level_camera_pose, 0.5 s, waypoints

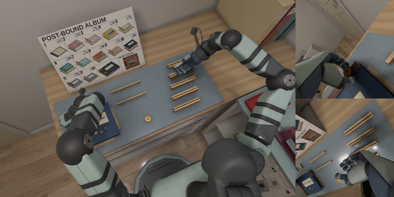R 125 765 442, -87 28 -40, 19 95 25, 17, tips 13 24 104, 17 54 105, 3 54 105, -11 55 102. L -333 891 239, 0 100 0, 95 0 31, 29, tips 13 -19 104, 20 -60 105, 5 -60 106, -8 -34 55. Base. Camera 952, 1 93 37, 100 -1 0
R531691361413528460519595525017t500500500i500500500m500500500r500500500 L417723310500600500595500531029t500500500i500500500m500500500r500500500 B500500500

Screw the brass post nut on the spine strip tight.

R531691360413528460519595526017i501501500r500500501 Li500501500m500501500r500500499 B501499500
